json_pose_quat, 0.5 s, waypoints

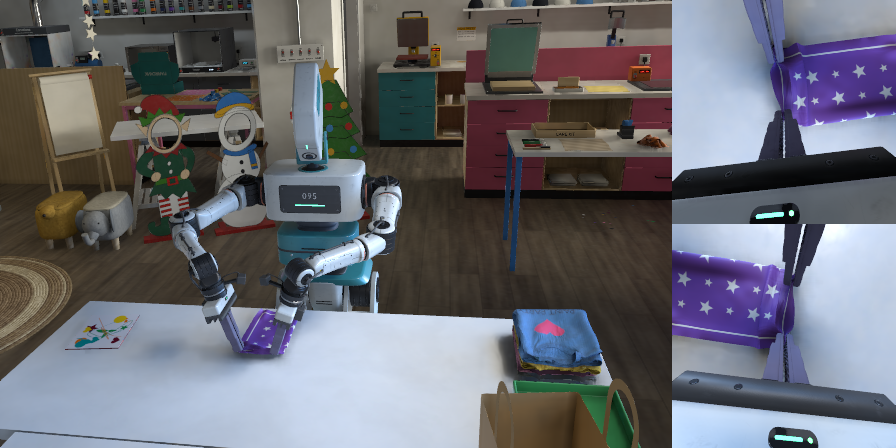R 582 -134 792, -4 26 -97, 100 0 -4, 4. L 581 -25 790, -4 -34 -94, -100 -1 4, 4. Base. Camera 2031 429 1725, -92 -17 -35, -16 99 -4
{"right": {"position": [0.582, -0.134, 0.792], "rotation": [0.105, -0.703, -0.699, -0.080], "gripper": 0.004}, "left": {"position": [0.581, -0.025, 0.790], "rotation": [0.135, 0.701, -0.692, 0.106], "gripper": 0.004}, "base": [0.000, 0.000, 0.000]}

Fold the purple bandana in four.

{"right": {"position": [0.555, -0.137, 0.831], "rotation": [0.090, -0.700, -0.702, -0.095], "gripper": 0.006}, "left": {"position": [0.554, -0.023, 0.828], "rotation": [0.118, 0.699, -0.695, 0.123], "gripper": 0.000}}
